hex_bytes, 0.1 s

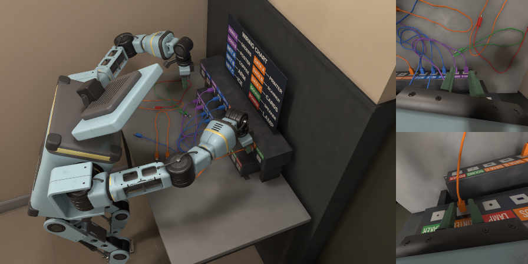R 218 1228 1047, 30 95 12, -37 0 93, 30. L -53 1195 1422, 1 100 0, -12 0 99, 30. Base. Camera 1388, 1 74 68, 100 -1 0

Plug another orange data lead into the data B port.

7FE7FA7C4800800800BA381B7B48168057E5872BA3800800800
